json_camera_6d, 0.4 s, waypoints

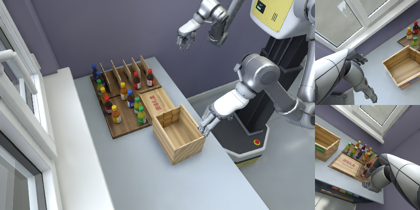R 146 -299 1143, 0 65 76, -95 23 -19, 3, tips 16 37 134, 17 65 135, 7 47 81, -11 43 71. L 210 61 781, 0 65 76, 89 -35 30, 104, tips 9 10 133, 25 -112 135, 7 -113 135, -11 -113 131. Base. Camera 964, 0 -65 -76
{"right": {"position": [0.146, -0.299, 1.143], "rotation": [0.297, 0.727, -0.619, -0.955, 0.226, -0.193], "gripper": 0.003, "thumb": [0.016, 0.037, 0.134], "index": [0.017, 0.065, 0.135], "middle": [0.007, 0.047, 0.081], "ring": [-0.011, 0.043, 0.071]}, "left": {"position": [0.210, 0.061, 0.781], "rotation": [-0.459, -0.677, 0.575, 0.888, -0.348, 0.299], "gripper": 0.104, "thumb": [0.009, 0.010, 0.133], "index": [0.025, -0.112, 0.135], "middle": [0.007, -0.113, 0.135], "ring": [-0.011, -0.113, 0.131]}, "base": [0.000, 0.000, 0.000]}

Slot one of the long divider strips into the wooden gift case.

{"right": {"position": [0.148, -0.299, 1.141], "rotation": [0.297, 0.729, -0.617, -0.955, 0.226, -0.194], "gripper": 0.004, "thumb": [0.016, 0.036, 0.134], "index": [0.016, 0.066, 0.135], "middle": [0.007, 0.047, 0.081], "ring": [-0.011, 0.043, 0.072]}, "left": {"position": [0.213, 0.062, 0.780], "rotation": [-0.459, -0.678, 0.574, 0.888, -0.348, 0.299], "gripper": 0.104, "thumb": [0.009, 0.010, 0.133], "index": [0.025, -0.112, 0.135], "middle": [0.007, -0.113, 0.135], "ring": [-0.011, -0.113, 0.131]}, "base": [0.080, 0.073, 0.088]}
